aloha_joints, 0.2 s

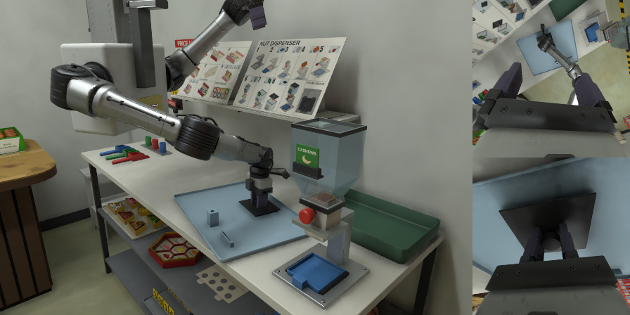R joints 73 -4 -110 72 78 -68 32, 466 113 27, 0 0 -100, 76 -66 0, 28. L joints 135 25 -95 92 -63 102 -93, 463 90 621, 24 9 -97, 34 -94 0, 93. Torso joints 413. Base. Camera 799 -892 545, -37 88 -31, 92 38 -1
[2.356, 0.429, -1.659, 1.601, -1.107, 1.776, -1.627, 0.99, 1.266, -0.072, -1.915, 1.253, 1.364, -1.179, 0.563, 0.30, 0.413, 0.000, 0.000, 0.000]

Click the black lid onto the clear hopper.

[2.356, 0.429, -1.659, 1.601, -1.108, 1.775, -1.627, 0.99, 1.298, -0.064, -1.917, 1.284, 1.386, -1.186, 0.576, 0.01, 0.414, 0.000, 0.000, 0.000]
